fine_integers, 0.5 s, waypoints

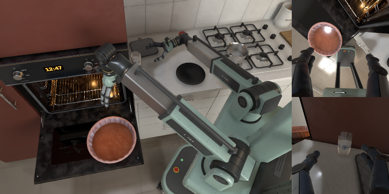R 713 -324 87, 52 83 -20, 85 -51 11, 105, tips 0 -62 146, 12 60 147, -12 60 147. L 598 168 297, 0 0 -100, 0 -100 0, 126, tips 0 75 145, 12 -74 147, -12 -74 147. Camera 185 515 1042, 32 -45 -83, -82 -57 0
71274,-32391,8737,-17619,-11144,-15340,10520,0,-6204,14590,1151,6026,14716,-1152,6025,14716,59818,16841,29676,-31410,0,3,12610,0,7516,14543,1151,-7410,14652,-1152,-7410,14652

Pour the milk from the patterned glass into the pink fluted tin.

72598,-31819,7017,-18104,-8816,-15790,10791,0,-6341,14545,1152,6166,14686,-1151,6166,14686,59809,16855,29677,-31411,-1,-4,12610,0,7516,14543,1151,-7410,14652,-1152,-7410,14652
